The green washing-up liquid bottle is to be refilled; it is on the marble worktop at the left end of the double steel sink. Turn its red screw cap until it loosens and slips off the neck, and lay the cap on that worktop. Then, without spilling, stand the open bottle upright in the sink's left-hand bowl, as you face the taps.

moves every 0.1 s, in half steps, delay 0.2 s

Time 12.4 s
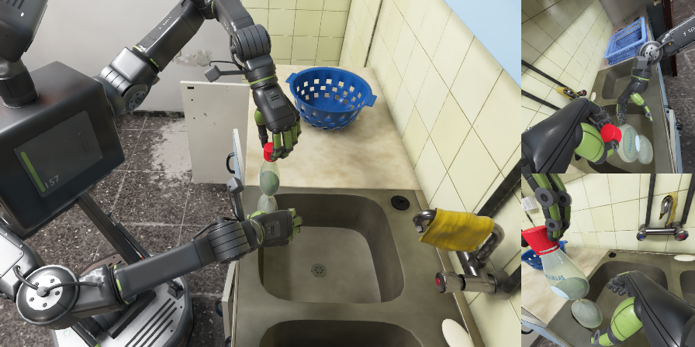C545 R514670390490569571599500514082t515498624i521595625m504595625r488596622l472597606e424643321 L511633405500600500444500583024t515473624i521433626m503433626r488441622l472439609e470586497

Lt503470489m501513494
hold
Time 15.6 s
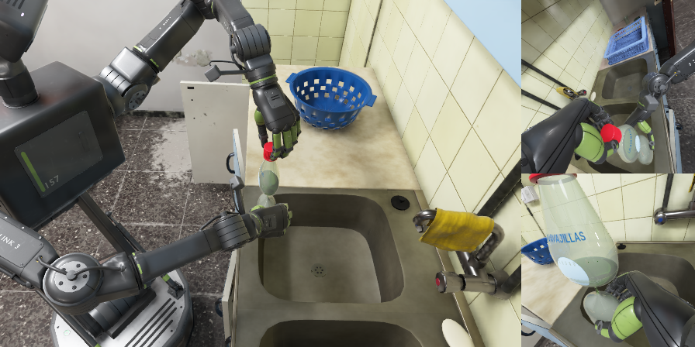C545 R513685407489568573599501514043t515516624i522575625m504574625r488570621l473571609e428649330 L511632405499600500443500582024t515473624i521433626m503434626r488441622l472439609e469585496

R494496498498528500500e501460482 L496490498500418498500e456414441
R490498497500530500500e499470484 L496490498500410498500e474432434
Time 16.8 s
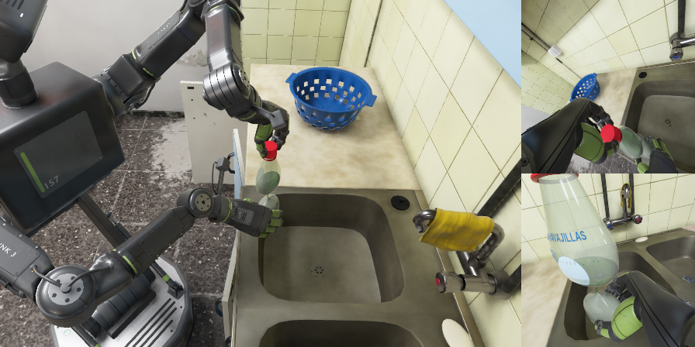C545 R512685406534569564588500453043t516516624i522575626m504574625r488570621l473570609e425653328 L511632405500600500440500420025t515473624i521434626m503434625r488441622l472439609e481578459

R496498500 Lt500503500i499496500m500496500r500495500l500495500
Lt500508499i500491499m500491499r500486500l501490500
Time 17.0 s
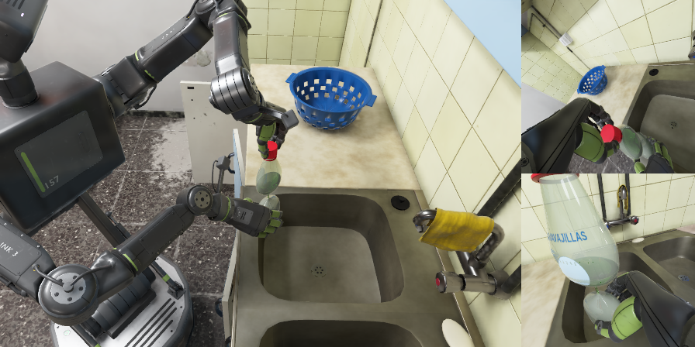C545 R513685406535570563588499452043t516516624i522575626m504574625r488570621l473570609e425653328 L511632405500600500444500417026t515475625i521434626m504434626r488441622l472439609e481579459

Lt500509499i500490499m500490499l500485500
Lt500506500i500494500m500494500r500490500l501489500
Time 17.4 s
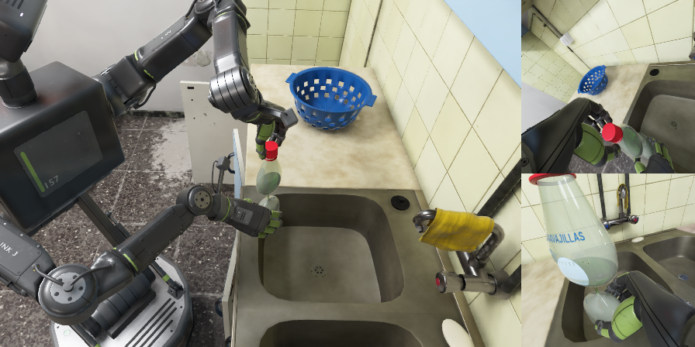C545 R512686406535570563588500452043t515516624i522575626m504574625r488570621l473570609e425653328 L511632405500600500444500417045t515483624i521423625m503424625r488428622l472426610e481579459

R498494498502492500500 L496498500500532500500
R500496498500484500500 L498498498500558500500e501512544
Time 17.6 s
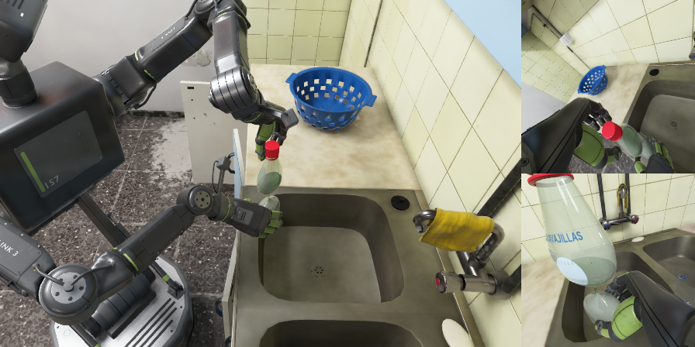C545 R513686406535570563588500452043t515516624i522575626m504574625r488570621l473570609e425653328 L511632405500600500444500417046t515484624i521423625m503423625r488425622l473423610e481579459

R502496500500474500500 L498500500500582500500i500499500m500499500
R504496498500468500500 L496500500500596500500
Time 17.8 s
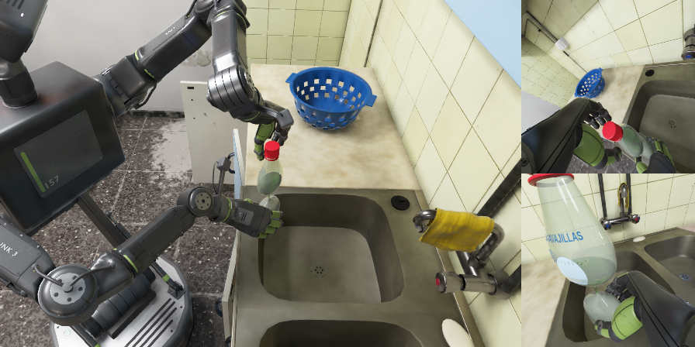C545 R513685406532569565590500456043t515516624i522575626m504574625r488570621l473570609e425652327 L511632405500600500431500428052t515487624i521419625m504420625r487419622l472417610e481580464

R502496496500464500500e505464490 L496498500500600502500e500542588
R502494496500464500500e506476498 L496498498500598502500
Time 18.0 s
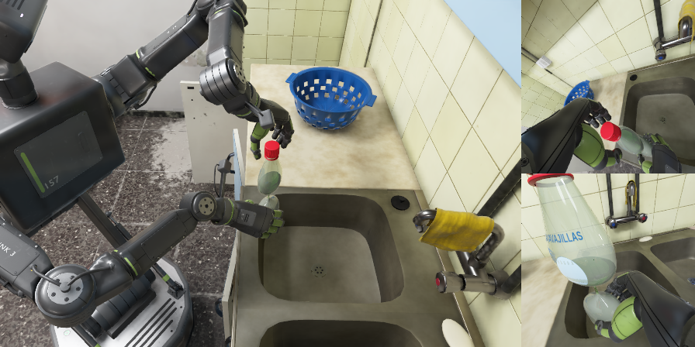C545 R513686406526569567593500463043t515516624i522575626m504574625r488570621l473570609e425650326 L511632405500600500416500446053t515487624i521419625m504419625r487419622l472417610e481581468

R504494496500464500500e504494506 L498502500500596500500
R504496498500464500500 L498502500500598500500
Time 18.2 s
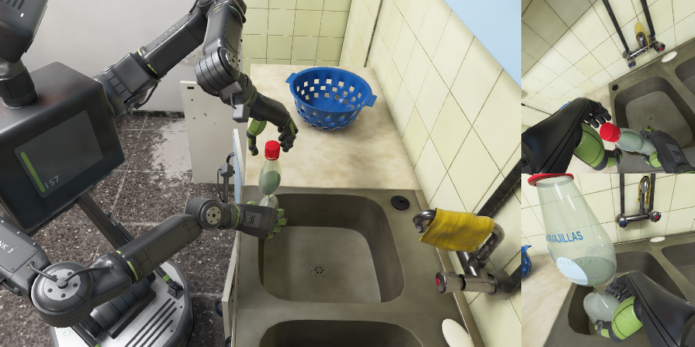C545 R513686406517570570597501476043t515516624i522575626m504574625r488570621l473570609e425646325 L511632405499600500402499482054t515488624i521419625m504419625r487419622l472417610e481585478

R504496500500466498500 L496500500500600500500
R500494502500470498500e508516526 L496498500500592500500t500490500i500510500m500509500r500510500l500508500e497554544
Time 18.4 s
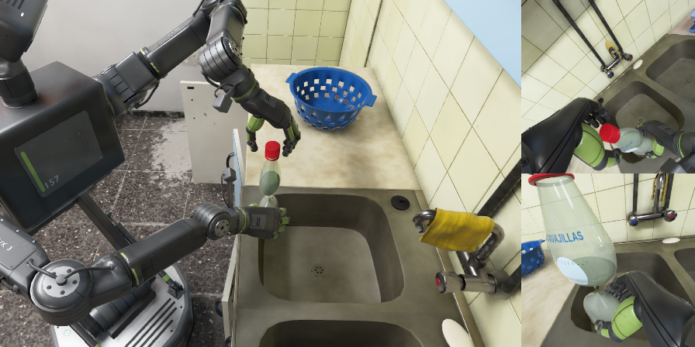C545 R513686406504570572600501493043t515516624i522575626m504574625r488570621l473570609e426646326 L511632405500600500404500528054t515488624i521419625m504419625r488419622l472417610e480595491

R496496502502476500500 L496498500500576500500t500487500i500512500m500512500r500512500l500510500
R496494498502486500500 L498500498500552500500t500488500i500512500m500512500r500513500l500510499
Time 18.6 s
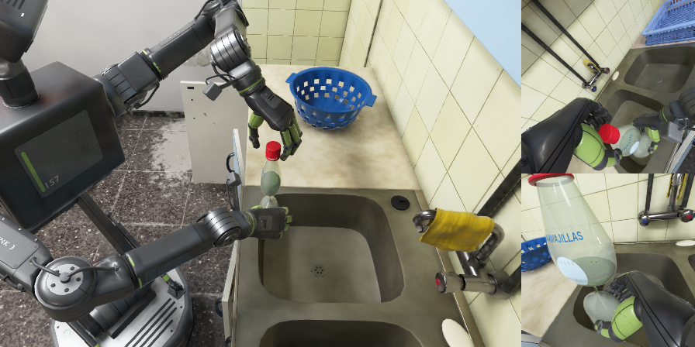C545 R514686406498570572600500502043t515516624i522575626m504574625r488570621l473570609e427647328 L511632405500600500415500553054t515488624i521419625m504419625r488419622l472417610e479597494

R496496498 L496498498500526500500t500490500i500512500m500512500r500513499l500509499
Lt500491500i500512500m500512500r500508500l500511500
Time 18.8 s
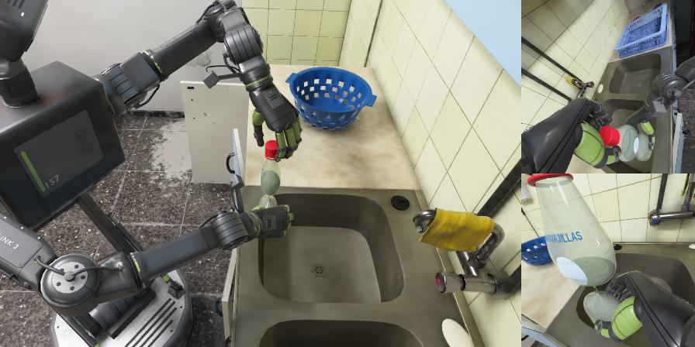C545 R514685406491569571599500512043t515516624i522575626m504574625r488570621l473570609e427649330 L511632405500600500435500576039t515480624i521427625m504426625r487426622l472423610e479602497

R496496500 L496498500t501494498i500502499m500501499r500502500l500505500
Lt502480493i500505497m500502497l500502500
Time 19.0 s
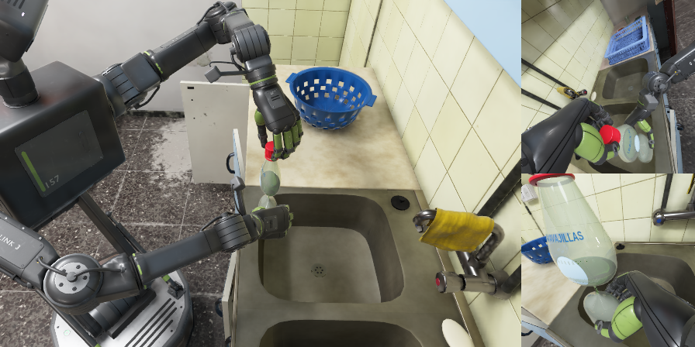C545 R514685406489569572599501514043t515516624i522575626m504574625r488570621l473570609e427649331 L511632405500600500444500583028t515476624i521433626m504432626r487434622l472429609e479603497

Lt502472490i499508496m500504497
L498498500500490500500t501481494i499508497m500506497
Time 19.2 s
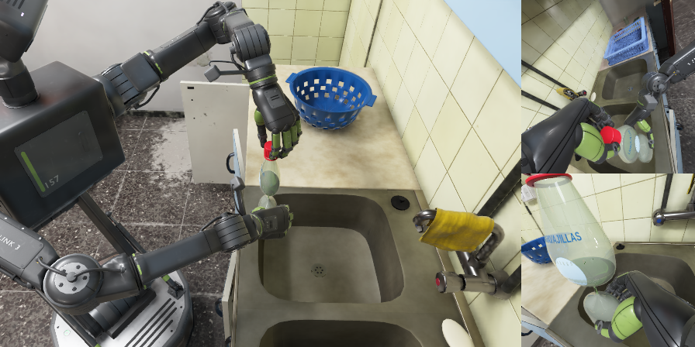C545 R514685406490569572599500514043t515516624i522575626m504574625r488570621l473570609e427649331 L511632405500600500444500583026t515477625i521437626m504434627r487438622l472435609e479603497

R496496498498506498500t501528493i498483496m501491497r500497500 L496496498500470500500t500482495i499513497m501511497r500503500l500503500
R496496498498516498500 L496496498502444500500
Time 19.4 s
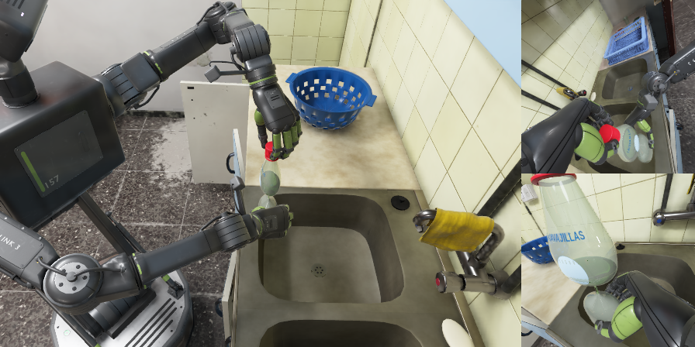C545 R514685406490569572599500514043t516516624i522575626m504574625r488570621l473570609e427649331 L511633405500600500444500583025t516472623i521434625m504430625r487436622l472434609e479603497

R494496498500526500500 L496494498502420500500i500512497e506464470
R490496499502530500500e499468478 L496494498500408498500t502477493i500512496
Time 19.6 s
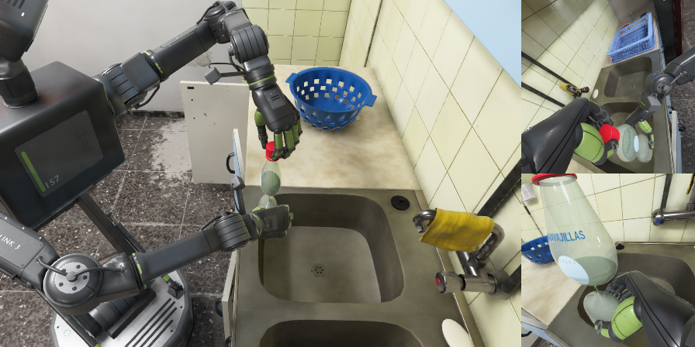C545 R514686406491570571599500512043t515516624i521575626m504574625r488570621l473570609e427649330 L511633405500600500436500577025t515472623i521434625m504431625r487436622l472435609e479602497

R490496499502532500500e499474484 L496494498500410498500t503473490i499513495m500511496
R490496501502532502500e497492492 L496492498500412498500t504470489i499514495m500512496
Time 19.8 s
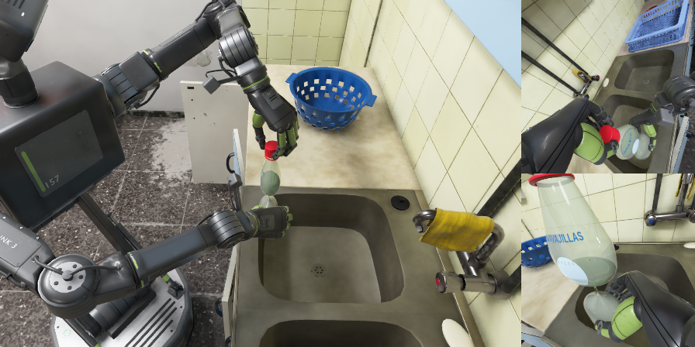C545 R514685406500570571600500500043t515516624i520575625m504574625r487570622l473570609e427643326 L511633405499600500412499547024t514473624i521436625m504432625r487439622l472437609e480595491

R492496501500534502500e494518498 L496492498500408498500t504471489
R492500501500536500500e492538505 L496494498500404500500
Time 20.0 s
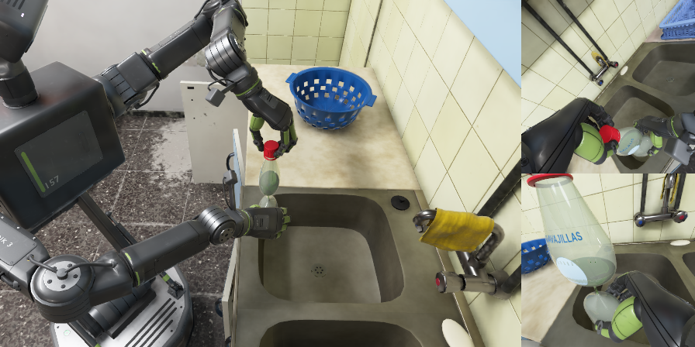C545 R513686406507570571600500491043t515516624i520575625m504574625r487570622l473570609e427642325 L511633405499600500403499523024t514473624i521436625m504431626r487439622l472437609e480592488

R492498501500536500500 L498494500500400500500
R494496500500534500500 L496492500500402498500
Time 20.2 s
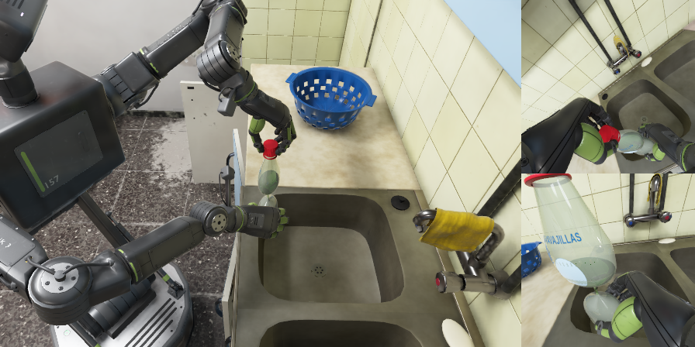C545 R513685406515570570598500479043t515516624i520575625m504574625r487570622l473570609e426644324 L511633405500600500401500489023t514472624i521436625m504431626r487439622l472437609e481586479

R494498502502528500500 L496492498500418498500
R496498500502518500500 L496494498500438500500e505496450
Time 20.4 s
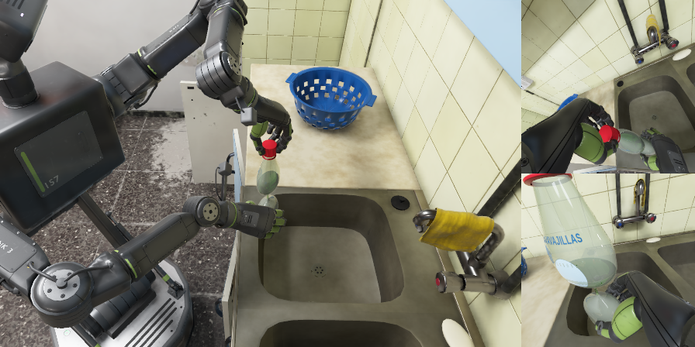C545 R513685406525570567594500465043t514516624i520575625m504574625r487570622l473570609e425648325 L511633405499600500412499452023t515472624i522436625m503431626r487439622l472437609e481582470

L496490500500466500500
L496486500500488500500t503475491i499513496
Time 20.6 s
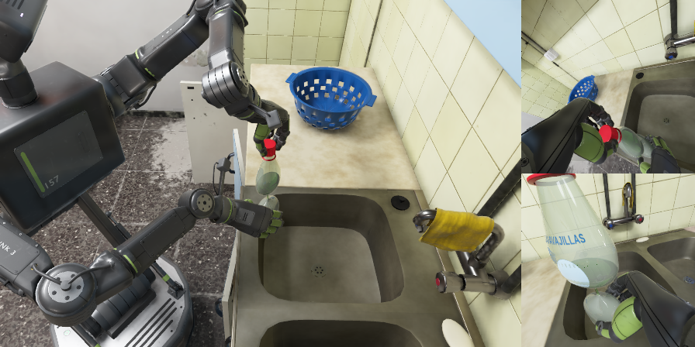C545 R513686406532570564589500455043t514516624i520575625m504574625r487570622l473570609e425651327 L511632405500600500432500427023t515472624i522436625m503431626r487439622l472437609e481579462

R496496500500500500500 L496488500t502482494i499510497m501511496
L496494500
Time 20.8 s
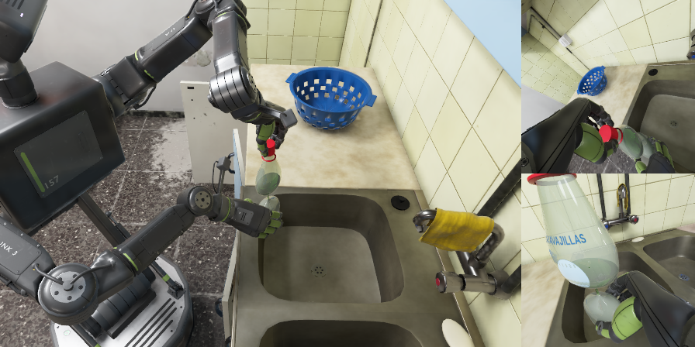C545 R513685406535569563588500452043t514516624i520575625m504574625r487570622l473570609e425652328 L511631405500600500444500417023t515472624i522436625m503431626r487439622l472437609e481579459

hold
Lm501510496
